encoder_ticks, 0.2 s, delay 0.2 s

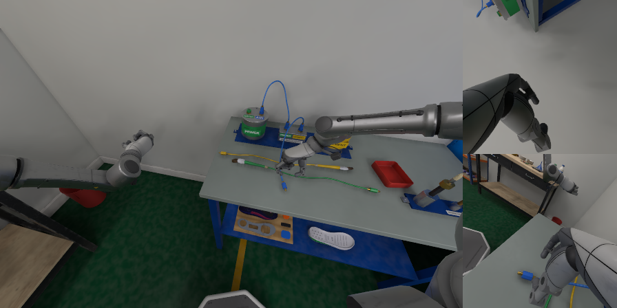R joints 73 76 -95 106 130 -39 -54, 538 -298 74, -16 5 -99, 26 97 0, 27, tips 15 21 122, 17 81 123, 7 47 80, -11 43 71. L joints 73 59 -117 93 -33 -63 61, 763 327 150, 78 61 -13, -62 79 -1, 27, tips 15 -21 122, 17 -81 123, 7 -47 80, -11 -44 71. Torso joints 762. Base. Camera 137 -11 642, 69 -9 -71, -13 -99 0
2882,2909,968,3256,3525,1607,1429,27,15,21,122,17,81,123,7,47,80,-11,43,71,2878,2716,718,3111,1678,1330,2737,27,15,-21,122,17,-81,123,7,-47,80,-11,-44,71,762,0,0,2048

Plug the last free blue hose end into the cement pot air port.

2848,2879,962,3225,3518,1624,1397,27,15,21,122,17,81,124,7,47,80,-11,43,72,2876,2715,718,3110,1676,1329,2738,27,15,-22,122,17,-81,123,7,-47,79,-11,-44,71,763,0,0,2048
